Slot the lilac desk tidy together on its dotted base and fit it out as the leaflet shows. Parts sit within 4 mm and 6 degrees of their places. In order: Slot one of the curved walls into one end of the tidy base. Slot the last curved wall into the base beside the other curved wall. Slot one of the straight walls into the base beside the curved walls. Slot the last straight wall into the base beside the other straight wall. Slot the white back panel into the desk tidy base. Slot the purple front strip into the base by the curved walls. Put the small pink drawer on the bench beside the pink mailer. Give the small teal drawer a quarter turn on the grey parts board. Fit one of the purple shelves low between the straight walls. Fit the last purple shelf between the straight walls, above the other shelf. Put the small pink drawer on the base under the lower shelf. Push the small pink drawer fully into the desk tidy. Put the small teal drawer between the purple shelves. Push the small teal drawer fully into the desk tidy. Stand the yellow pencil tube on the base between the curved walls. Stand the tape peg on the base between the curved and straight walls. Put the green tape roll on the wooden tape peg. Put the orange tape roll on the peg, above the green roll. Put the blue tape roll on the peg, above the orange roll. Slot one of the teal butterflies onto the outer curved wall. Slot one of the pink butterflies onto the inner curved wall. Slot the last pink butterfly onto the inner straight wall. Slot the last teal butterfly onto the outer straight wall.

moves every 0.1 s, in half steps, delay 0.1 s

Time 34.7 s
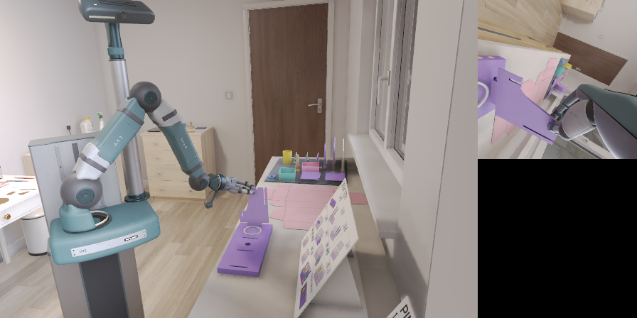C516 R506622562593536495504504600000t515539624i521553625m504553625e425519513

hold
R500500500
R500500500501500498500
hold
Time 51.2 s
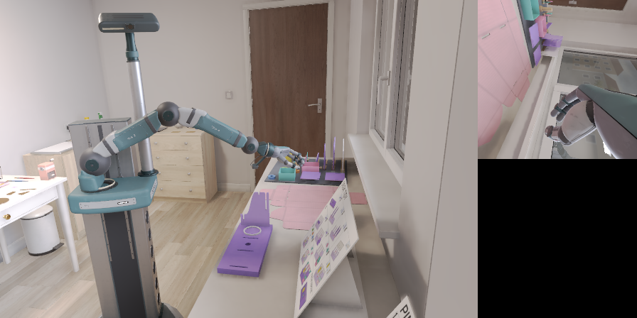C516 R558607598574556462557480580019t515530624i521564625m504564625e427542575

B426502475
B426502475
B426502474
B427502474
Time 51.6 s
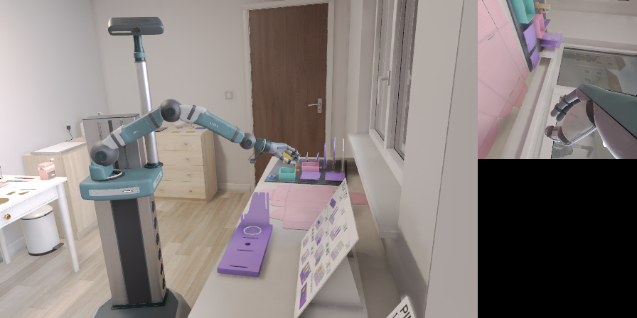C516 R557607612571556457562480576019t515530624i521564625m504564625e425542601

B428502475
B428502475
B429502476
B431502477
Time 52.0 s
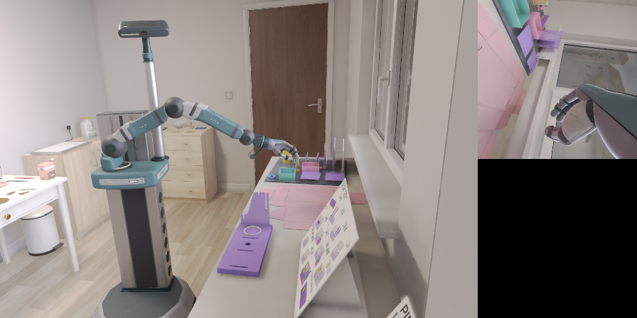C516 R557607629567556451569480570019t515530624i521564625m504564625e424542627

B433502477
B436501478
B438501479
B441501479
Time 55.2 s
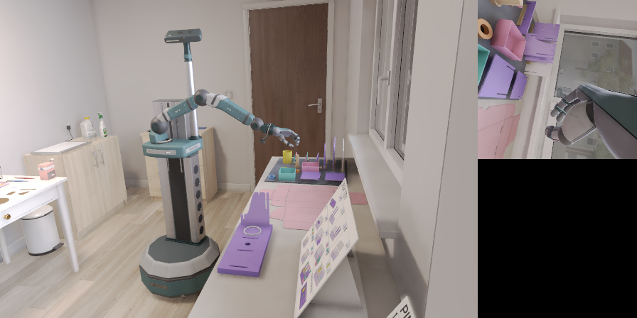C516 R569607692547556432588480544019t515530624i521564625m504564625e442542734

B434502476
B432502475
B430502476
B428502475
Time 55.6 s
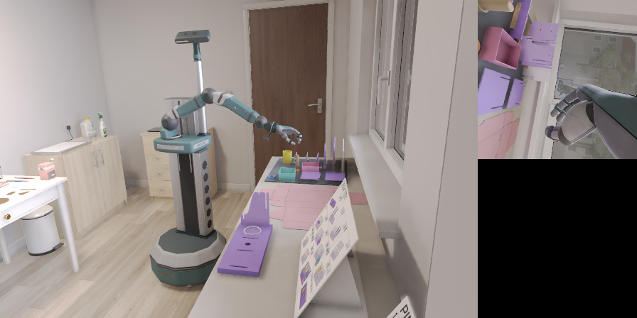C516 R573607704541556428591480537019t515530624i521564625m504564625e451542756

B428502475
B426502474
B427502474
B426502474
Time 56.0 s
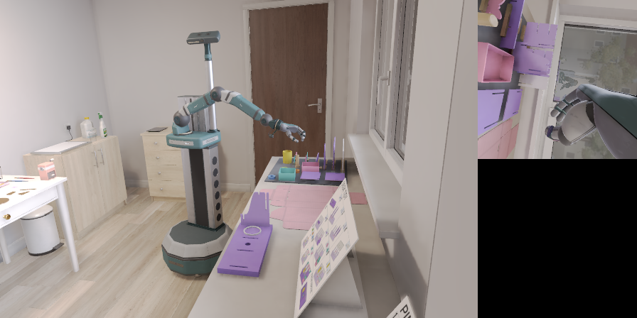C516 R580607718535556425594480529019t515530624i521564625m504564625e462542779

B427502475
B427502475
B429501476
B431501477
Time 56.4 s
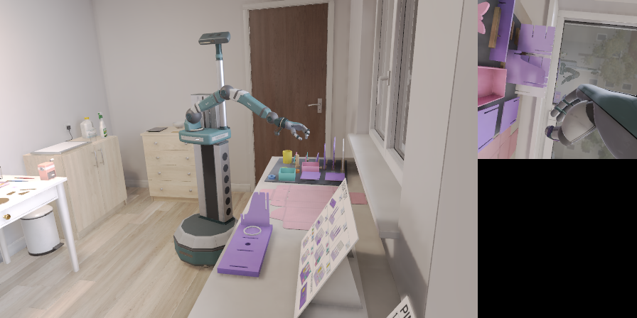C516 R589607731529556422596480521019t515530624i521564625m504564625e476542802

B432502475
B434502475
B436501479
B440501480
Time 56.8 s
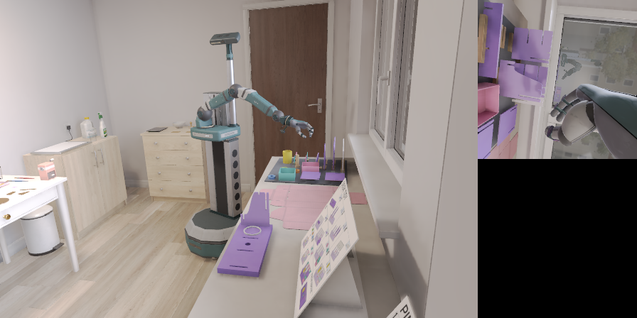C516 R597607743523556420597480514019t515530624i521564625m504564625e490542822

B443501479
B446501481
B450501482
R503500502 B454501483
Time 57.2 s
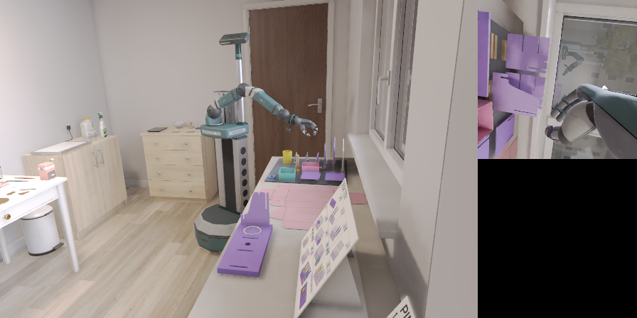C516 R605607752518556419598480508019t515530624i521564625m504564625e503542838

B458501486
B462500488
B467500489
B472500489
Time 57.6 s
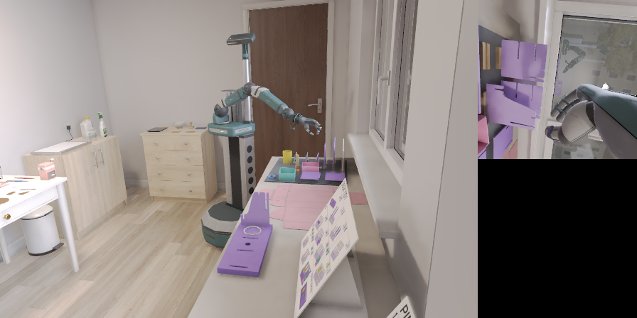C516 R611607759515556418598480504019t515530624i521564625m504564625e514542849

B477500491
B481500493
B486500494
B492500496
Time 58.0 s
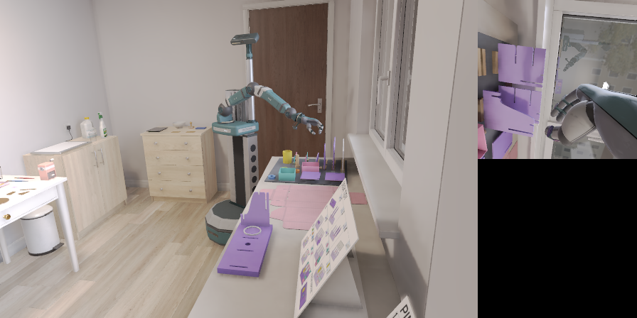C516 R615607762513556418598480502019t515530624i521564625m504564625e520542856

hold
hold
hold
hold
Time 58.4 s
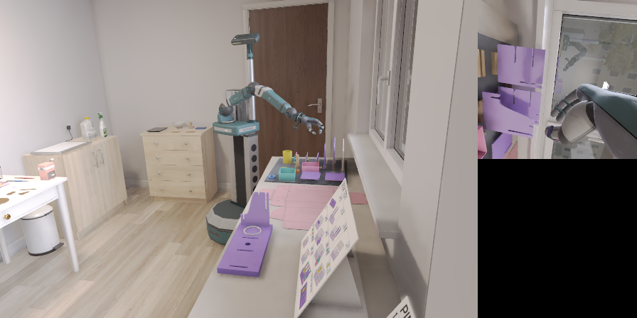C516 R615607762513556418598480501019t515530624i521564625m504564625e521542857

hold
R509508484494498501500 B500500500
R522518466486498502500
R531528449479496505500
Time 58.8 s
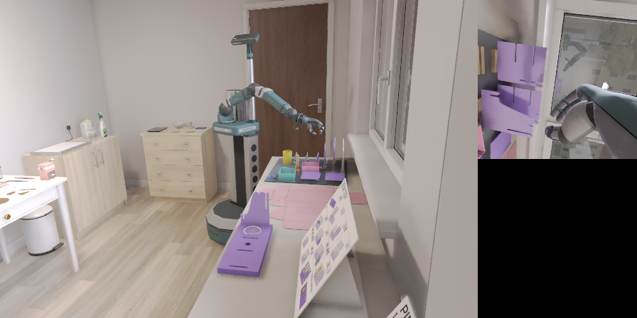C516 R615608761513555417598480502019t515530624i521564625m504564625e522544856

R535530444477496505500
R532528452479496505500
R524520466483498503500
R514510483490498500500
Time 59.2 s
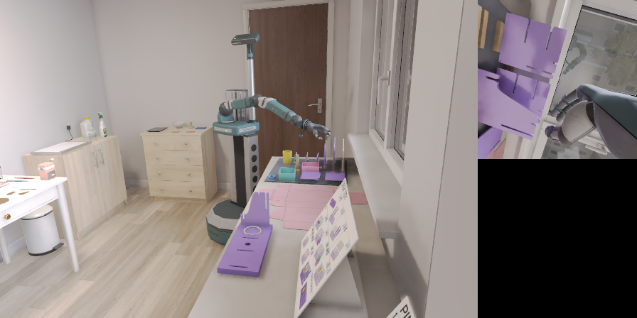C516 R623614748513542410599486508019t515530624i521564625m504564625e526564850

R505502496
hold
hold
hold
hold
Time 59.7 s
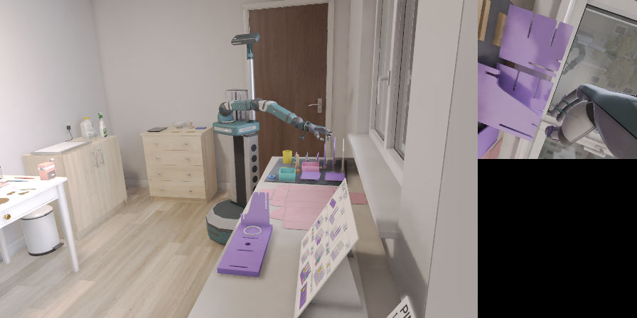C516 R624615747514539409599486509019t515530624i521564625m504564625e527570849

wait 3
R500522500
R500544500499500502500
R500552500
R500544500
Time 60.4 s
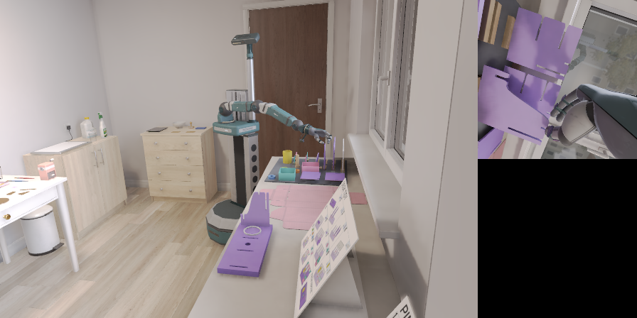C516 R624621747513539409599487509019t515530624i521564625m504564625e528574849

R499528502
hold
hold
Rt500504500i500496500m500496500
hold
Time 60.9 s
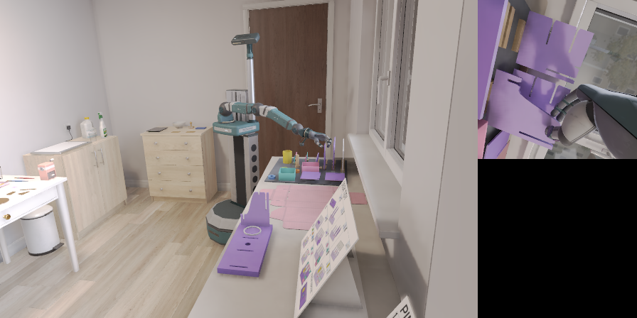C516 R624626747513538409599486509019t515530624i521564625m504564625e528579849

Ri500496500m500496500
Rt500503500i500496500m500496500
Ri500496500m500496500
Rt500503500i500495500m500496500
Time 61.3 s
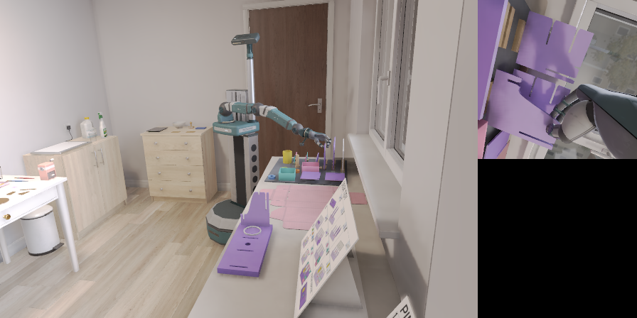C516 R624626747513538409599486509010t515534624i521559625m504559625e528579849

Rt500503500i500495500m500496500
Rt500503500i500495500m500496500
Rt500499500i500499499m500496500
Rt500503499i500497499m500500499
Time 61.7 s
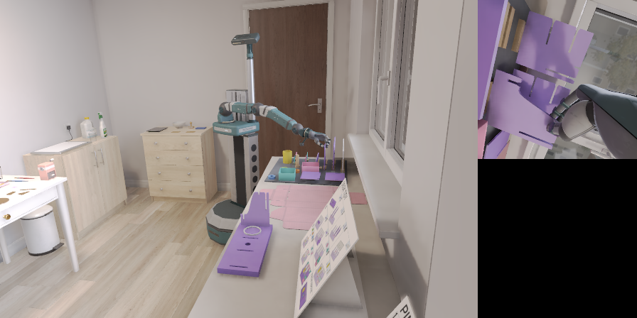C516 R624626747513538409599486509003t515536624i521554626m504554625e528579849

Rt501511496i499494497m500499498
Rt502518494i499489496m500497498
Rt502517494i499489495m500495498
Ri499488495
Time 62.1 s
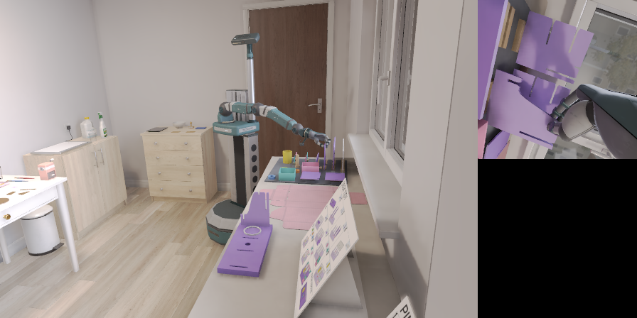C516 R624626747513538409599486509000t515539623i521553625m504554625e528579849

hold
hold
R502480501
R500460503
R499444504
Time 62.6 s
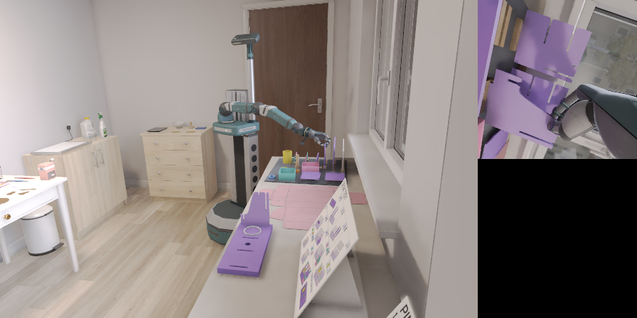C516 R624623747513538409599486509000t515539623i521553625m504554625e528578849

R494440508
R474440526502500501500
R452442547500500503500
R440442560499498504500
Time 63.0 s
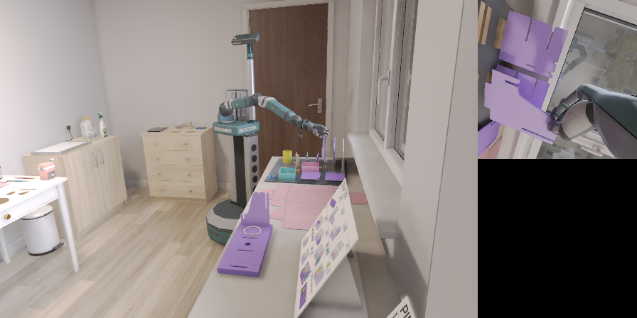C516 R621610751514539409599487509000t515538624i521552625m504553625e526562851

R436446563
R434446561502500504500
R433446560504500505500
R433446560501500506500
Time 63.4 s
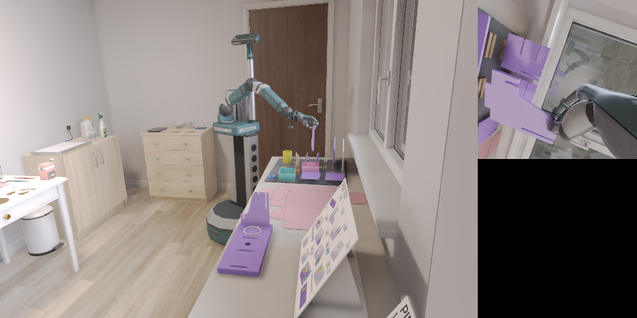C516 R607598765514539409599489510000t515538624i521552625m504553625e518535859

R434446561501500506500
R436448560502500504500
R433446560502500504500
R433446560501500506500
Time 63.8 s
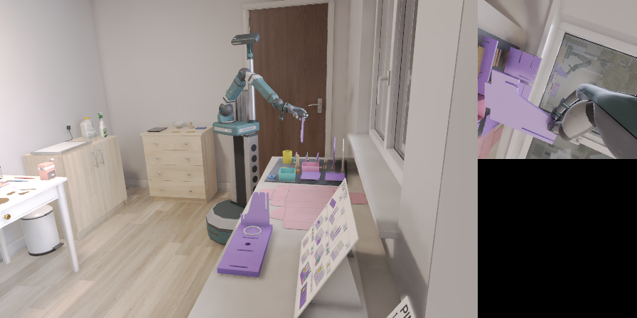C516 R593587779513539409599492511000t515538624i521552625m504553625e506517871

R436446560501498506500
R436446560
R437448558502500504500
R446456548502500504500
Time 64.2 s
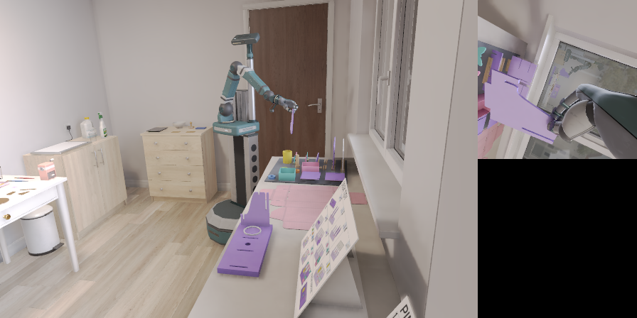C516 R579575793513540409599495512000t515538624i521552625m504553625e492504884

R460468535500500503500
R478482517500500503500
R492494504
hold
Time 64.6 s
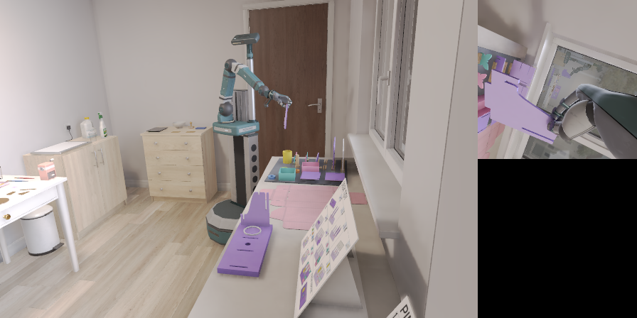C516 R572569800513541410599497513000t515538624i521552625m504553625e482500894

hold
hold
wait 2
B504500501
R500500500 B509500503
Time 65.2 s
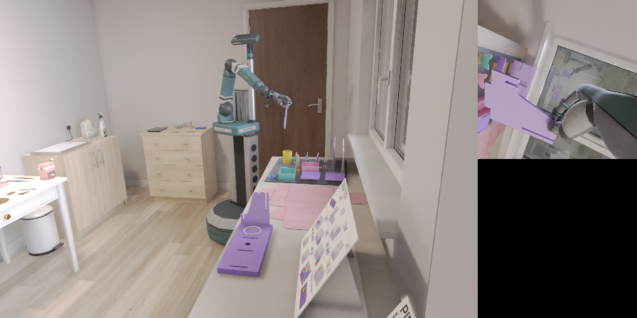C516 R572569800513541410599497512000t515538624i521552625m504553625e482500894

B514500505
B519500506
B524500507
B528500508
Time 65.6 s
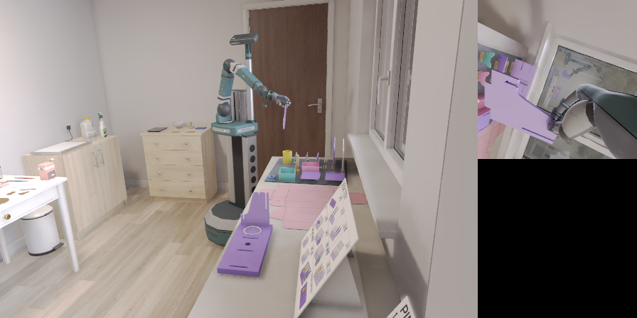C516 R570569797514541410599497514000t515538624i521552625m504553625e478500890

B533500510
B537500511
B541501513
B545501514
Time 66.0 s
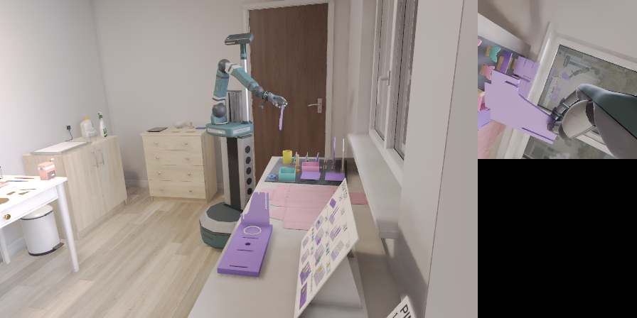C516 R564569791516541410599497516000t515538624i521552625m504553625e468500880

B549501514
B553501514
B556501516
B559501517
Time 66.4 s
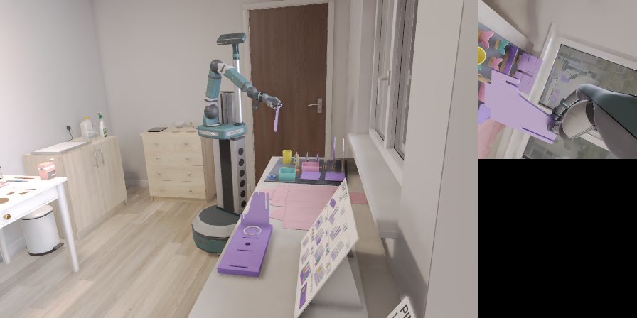C516 R553569780520541411598497521000t515538624i521552625m504553625e455500865

B562501518
B564501519
B567501520
B569501521
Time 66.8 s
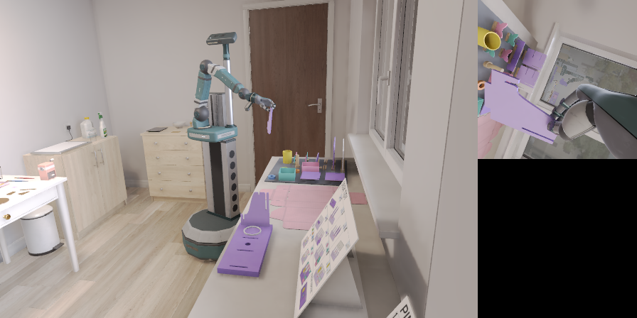C516 R541569765525541412596497526000t515538624i521552625m504553625e438500845

R500500500 B571501522
B572502522
B573502522
B573501520
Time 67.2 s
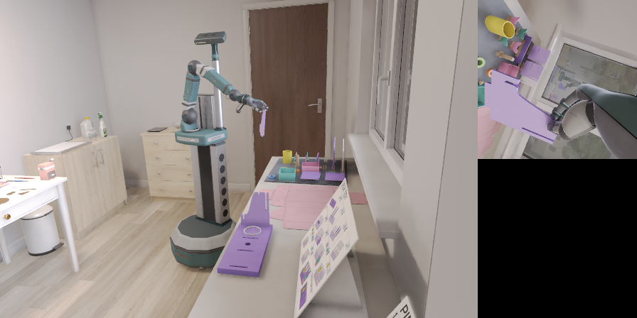C516 R529569748531541414594497533000t515538624i521552625m504553625e421500821

B574501520
B575502523
B573502523
B572502521
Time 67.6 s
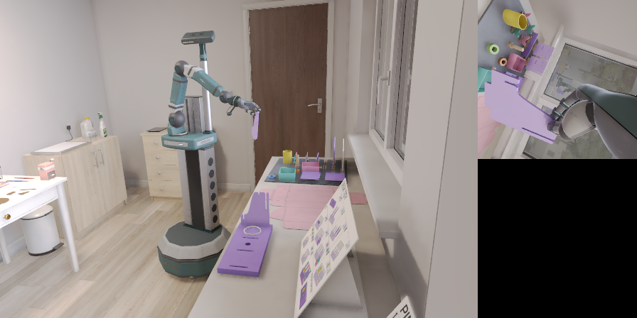C516 R517569729537541417592497539000t515538624i521552625m504553625e404500794

B572502520
B571501520
B570501520
B567501521
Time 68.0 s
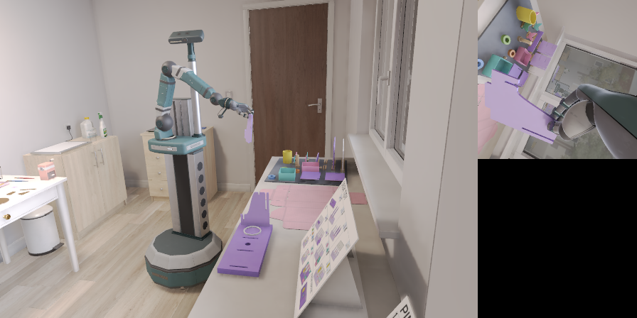C516 R507569709542541419589497545000t515538624i521552625m504553625e390500767

B564501520
B562501519
B560501518
B557501517
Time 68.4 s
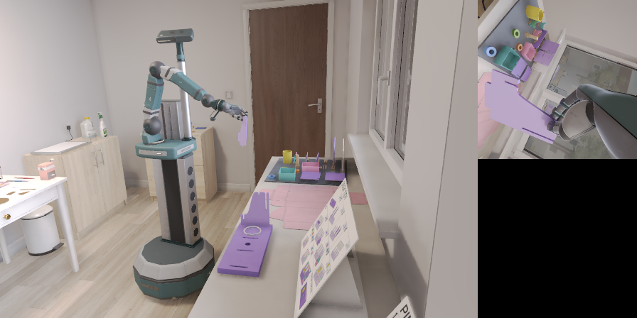C516 R499569692547541422586497551000t515538624i521552625m504553625e379500742

B553501515
B549501514
B546501513
B542501512
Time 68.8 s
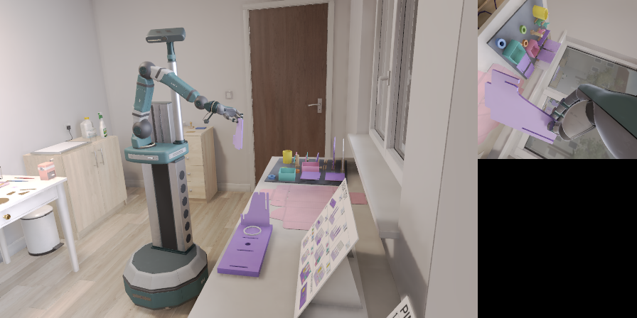C516 R493569677551541424584497555000t515538624i521552625m504553625e371500721

B538501511
B533501509
B529501507
B524500506
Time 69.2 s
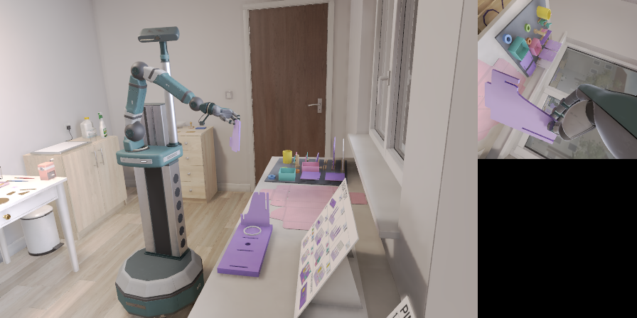C516 R490569666554541426582497558000t515538624i521552625m504553625e365500706

B520500505
B515500505
B510500504
hold
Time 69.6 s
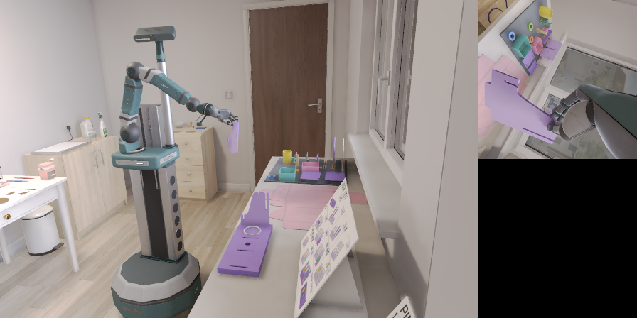C516 R487569659555541427581497559000t515538624i521552625m504553625e363500697

B502500502
B505500504
Ri499490496m501494497 B510500506
B514500507
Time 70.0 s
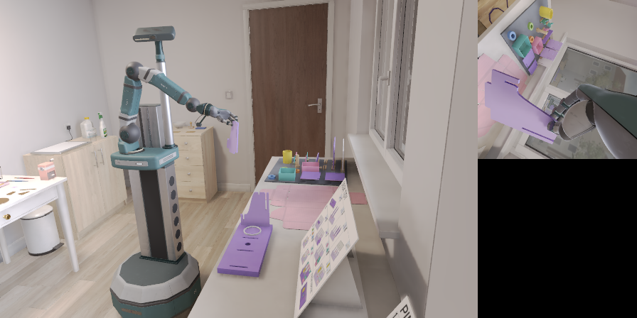C516 R487569659555541427580497559000t515538624i521552625m504553625e362500695

B519500509
B524501511
B529501512
B533501512
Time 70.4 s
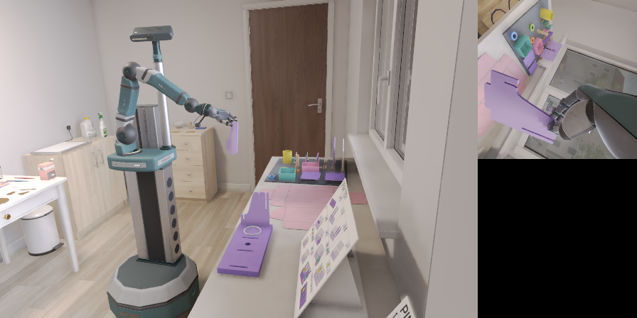C516 R487569656557541429579497562000t515538624i522552625m505553624e360500688

B537501515
B541501518
B546501520
B549501522
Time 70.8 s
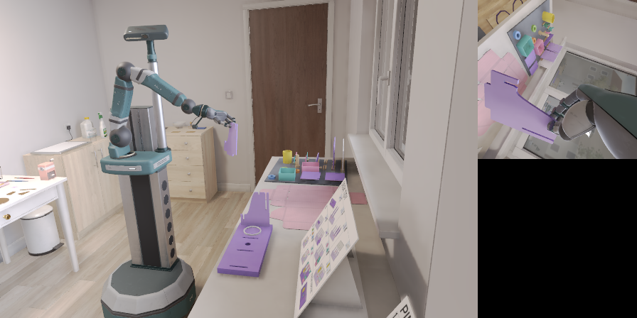C516 R485569647561541432575497566000t515538624i522552625m505553624e357500673

B552501523
B556501525
B559502527
B562502530
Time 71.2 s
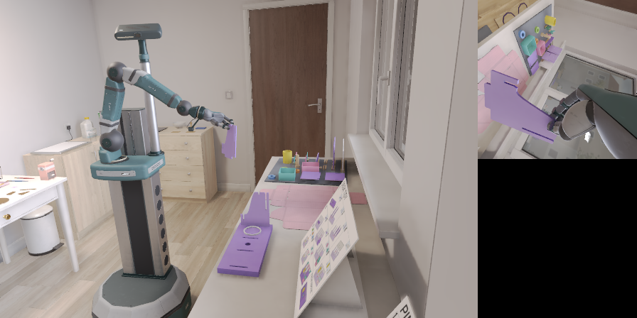C516 R483569635566541437570497571000t515538624i522552625m505553624e354500652

B564502529
B567502530
R500500500 B569502531
B570502532
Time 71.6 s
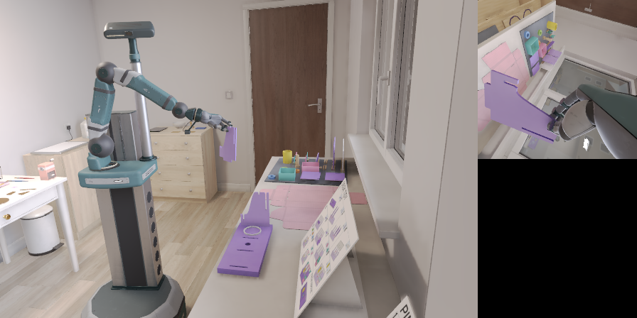C516 R482569620571541443563497577000t515538624i522552625m505553624e352500626

B571502533
B573502534
B574503534
B574503535
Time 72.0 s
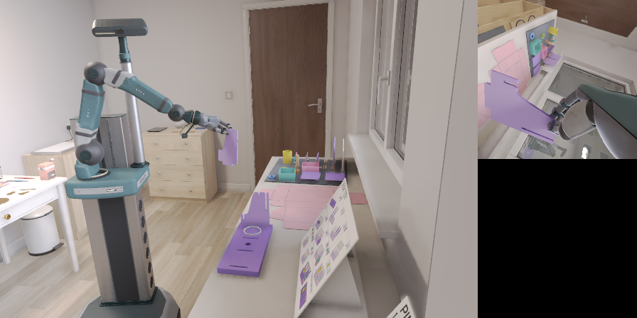C516 R483569604577541451555497583000t515538624i522552625m505553624e353500596

B574503533
B574502532
B574502532
B573502534
